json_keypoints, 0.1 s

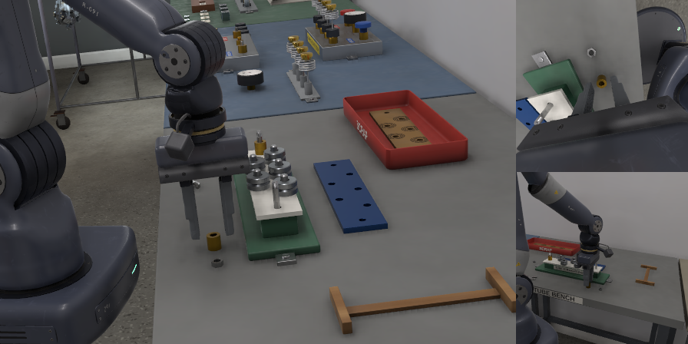R 350 -67 31, 1 0 -100, -96 -27 -1, 32. Base. Camera 620 -1034 454, -19 92 -34, 98 17 -9
{"arm": {"points": [349.3, -67.7, 150.6, 375.5, -60.5, 30.8, 325.2, -74.3, 30.4]}, "base": [0.0, 0.0, 0.000]}

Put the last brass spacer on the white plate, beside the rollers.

{"arm": {"points": [350.2, -67.7, 136.2, 376.3, -60.5, 16.4, 326.0, -74.3, 16.0]}}
